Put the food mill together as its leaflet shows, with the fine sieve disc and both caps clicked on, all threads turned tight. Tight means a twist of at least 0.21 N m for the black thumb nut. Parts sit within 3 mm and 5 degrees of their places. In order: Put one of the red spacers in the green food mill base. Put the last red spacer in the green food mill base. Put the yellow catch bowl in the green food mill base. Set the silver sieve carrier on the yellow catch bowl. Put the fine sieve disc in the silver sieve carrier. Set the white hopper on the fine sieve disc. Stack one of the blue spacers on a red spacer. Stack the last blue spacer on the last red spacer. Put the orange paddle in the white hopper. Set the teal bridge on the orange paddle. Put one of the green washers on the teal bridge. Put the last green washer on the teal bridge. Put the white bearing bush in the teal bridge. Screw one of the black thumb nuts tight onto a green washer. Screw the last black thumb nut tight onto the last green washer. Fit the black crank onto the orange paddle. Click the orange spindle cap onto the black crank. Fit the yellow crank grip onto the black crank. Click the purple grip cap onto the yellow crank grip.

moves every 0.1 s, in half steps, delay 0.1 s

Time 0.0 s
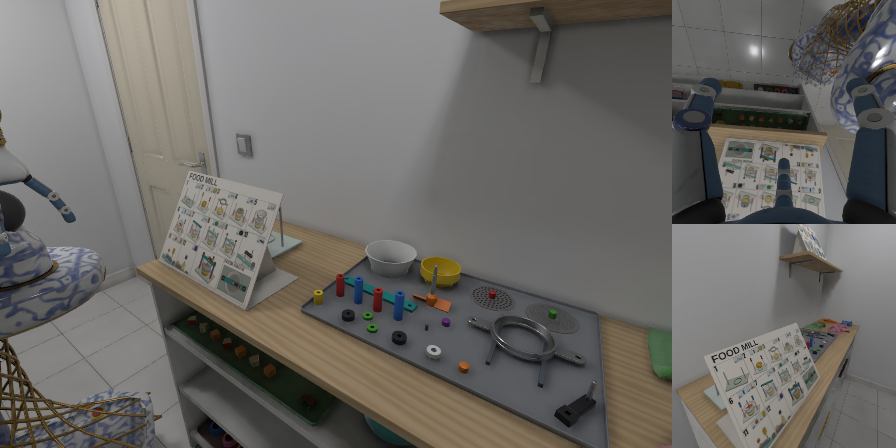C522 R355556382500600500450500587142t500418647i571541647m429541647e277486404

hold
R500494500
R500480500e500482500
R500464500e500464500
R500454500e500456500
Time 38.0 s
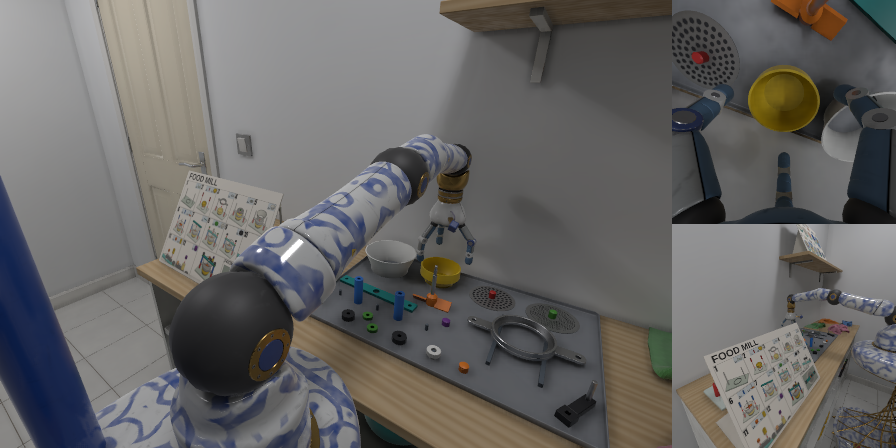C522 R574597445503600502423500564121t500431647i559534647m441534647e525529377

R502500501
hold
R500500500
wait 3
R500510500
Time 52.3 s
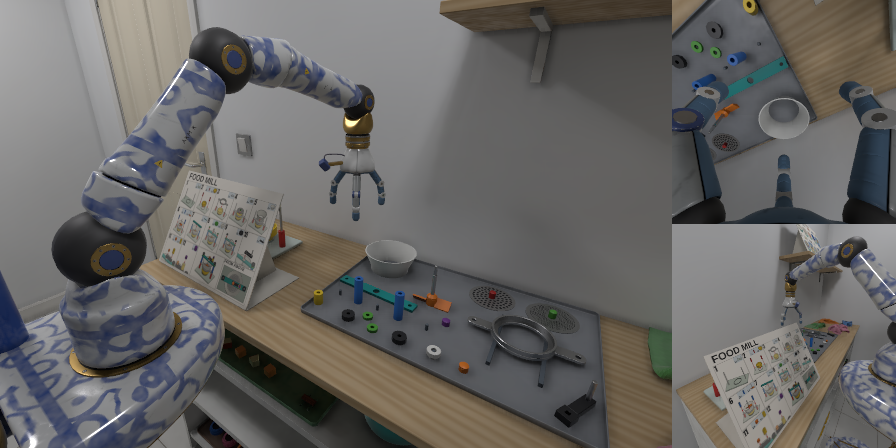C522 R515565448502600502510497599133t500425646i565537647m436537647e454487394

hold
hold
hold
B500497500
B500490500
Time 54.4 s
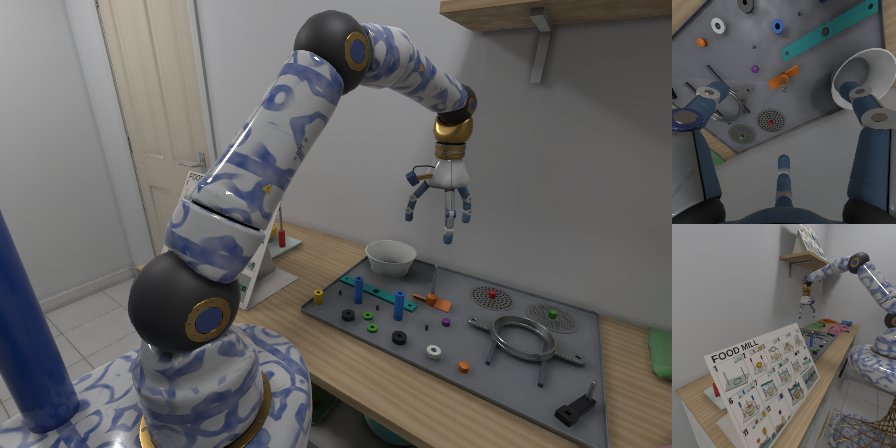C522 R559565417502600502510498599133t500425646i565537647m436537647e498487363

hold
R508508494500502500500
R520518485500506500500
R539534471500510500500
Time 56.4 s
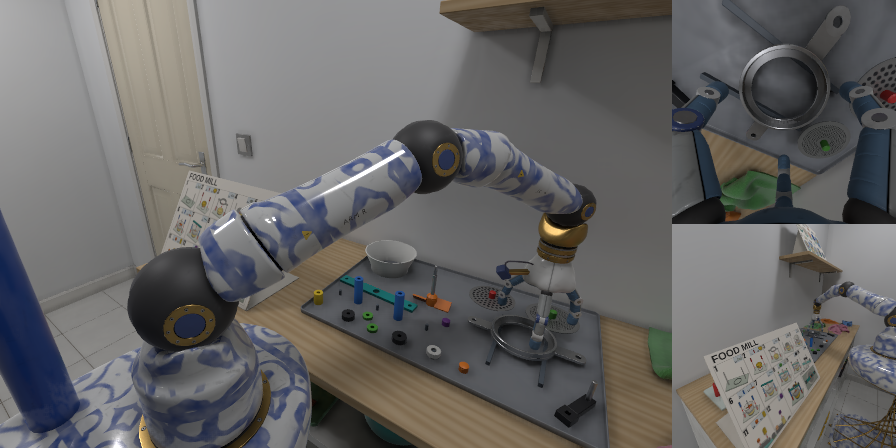C522 R604605384502600502550497586133t500425646i565537647m436537647e529518357

hold
hold
R494506500500504500500t500498500i502501500m498501500
R487516500497508501500
R482528503497510501500
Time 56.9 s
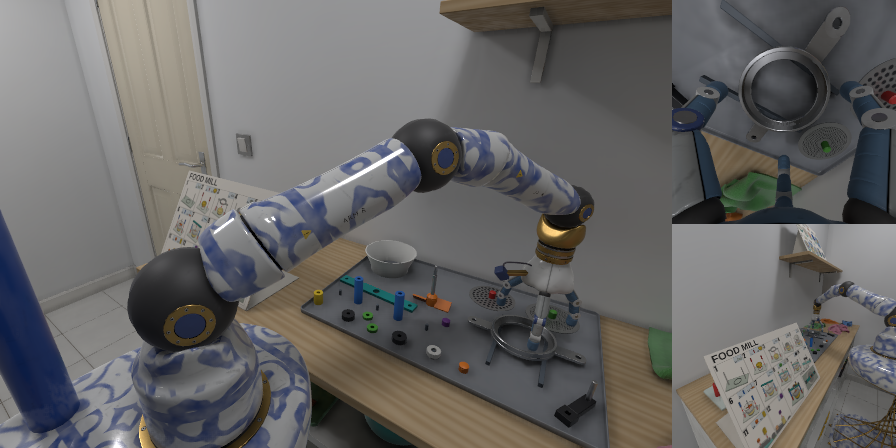C522 R603606384502600502552497586134t500425646i565538647m435537647e529517357

R480538504497512503500t500502500i498499500m501499500
R487534502497508501500t500506501i495497501m504498501
R496526501t500502500i499499500m501500500
R500512500t500503501i497498501m503498501
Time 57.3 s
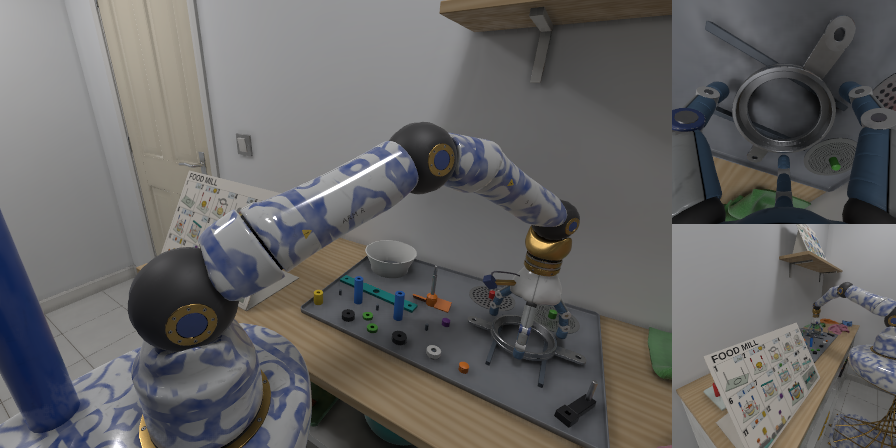C522 R600613384501600500558500582131t500427647i564537647m436537647e528518360

Rt500498499i501501499m499500499
hold
Rt500501499i499500499m500500499
Rt500505501i494496500m505497500
Rt500506501i496497500m509495500
Rt500504500i496497500m504498500
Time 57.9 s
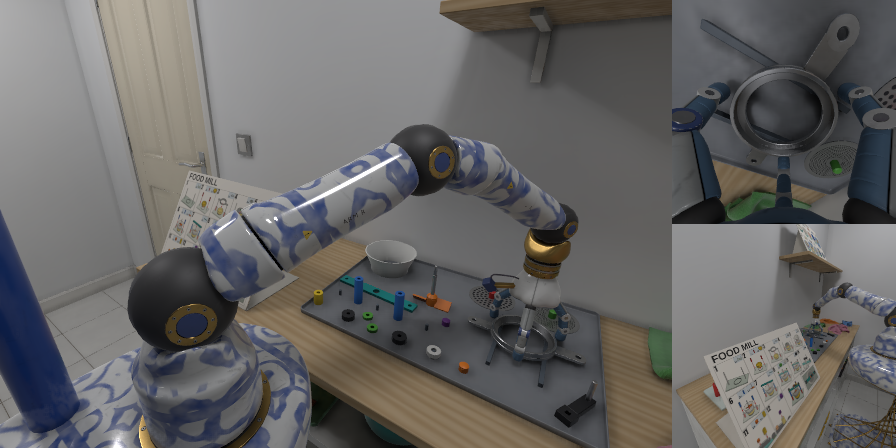C522 R600614384501600500558500582127t500428646i561536647m438536647e529519360

Ri496498500m504498500
Rt500498500i499500500m501500500
Rt500506502i488494502m512493501
Rt500516502i476486501m524487500
Rt500524501i467481499m533482498
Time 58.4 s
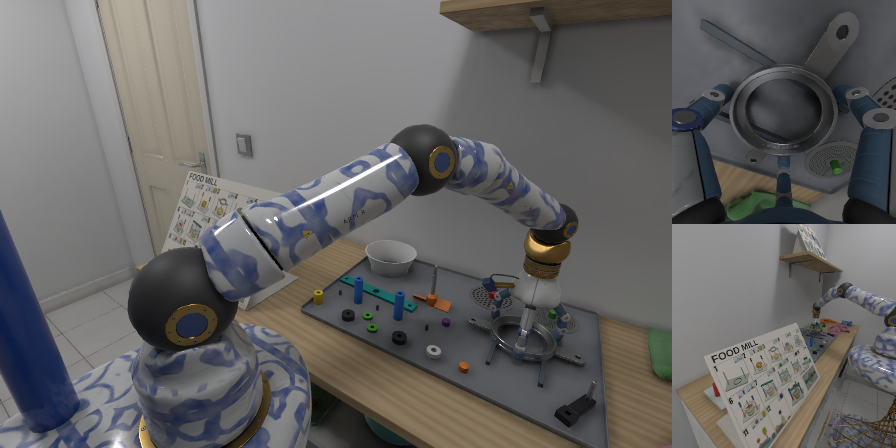C522 R600614384501600500558500582118t500431647i558533647m443532647e529519360

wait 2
Rm531483498
Rt500522500i470483498m529484498
R500498500t500520501i473485499m527485499
R500488500t500518501i474485499m525486499
R500472500t500517501i476486500m524487500
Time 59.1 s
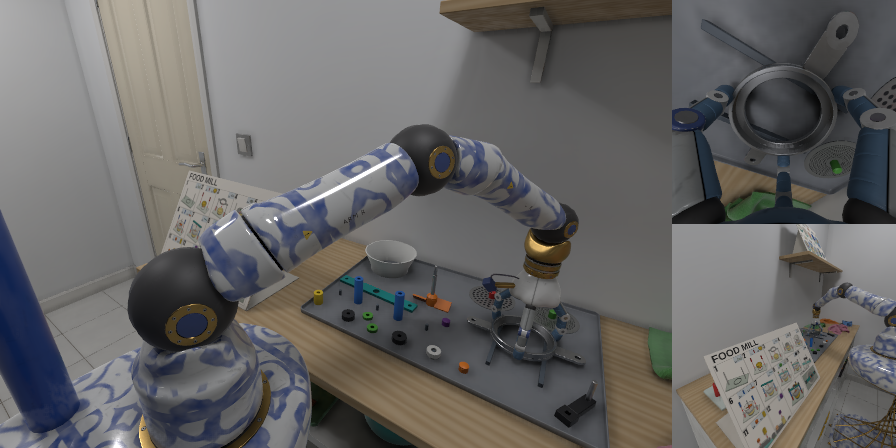C522 R600614384501600500558500582115t500433647i556532647m445531647e529519360

R495448503t500516501i477487500m523488500
R489428509t500515501i478487500m522488500
R475424517
R463430528i479488500m521489500
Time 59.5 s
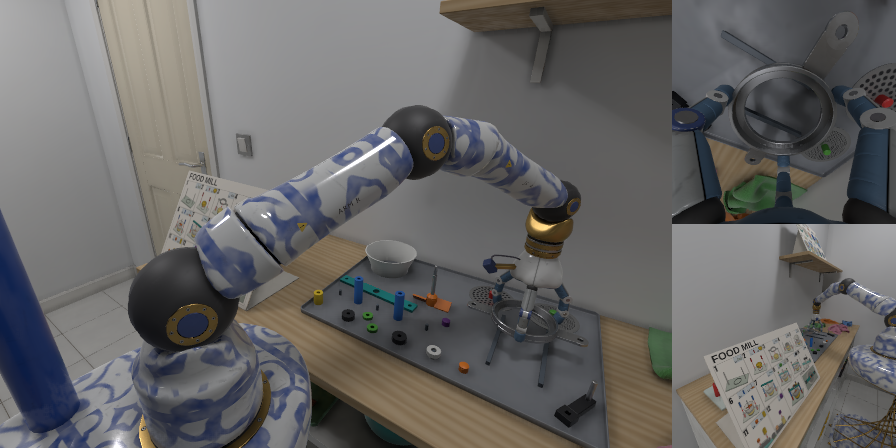C522 R598602386501600500558499582115t500432647i557532647m444531647e526513359

R448430542
R434430552
R426428558
R424428559
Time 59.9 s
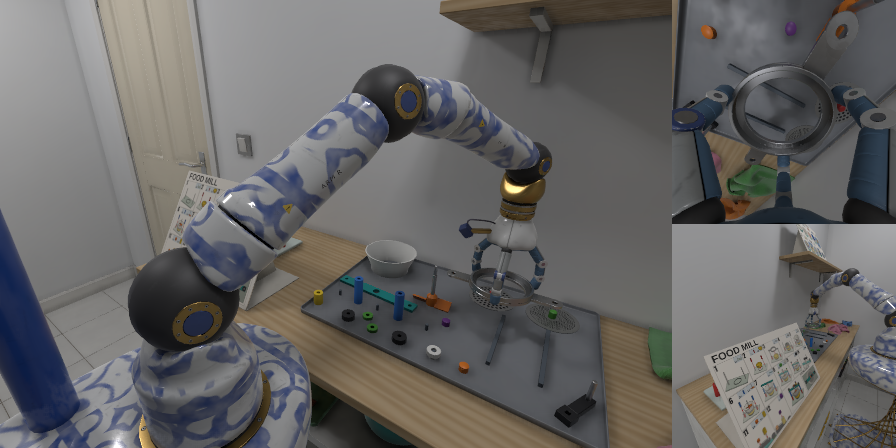C522 R586587395502600500558499582115t500432647i557532647m444531647e516501362

R423428561
R424430559
R432436553
R443444545
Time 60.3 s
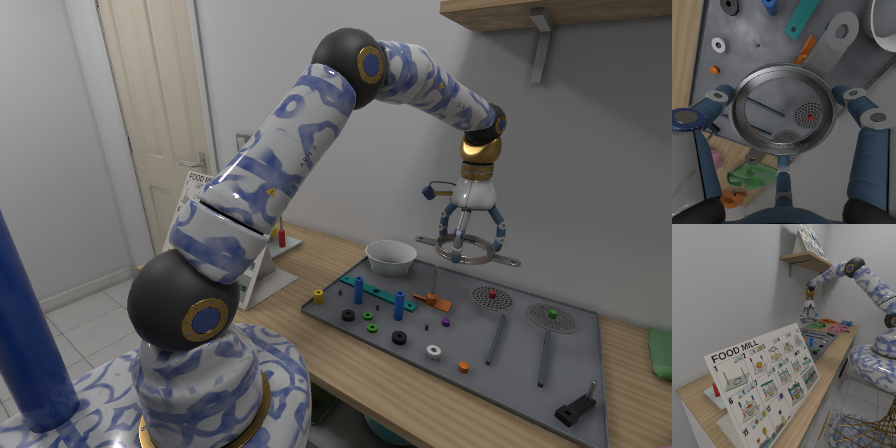C522 R569572408502600500558499582115t500432647i557532647m444531647e504491364

R460460533
R475476519
R489488509
hold
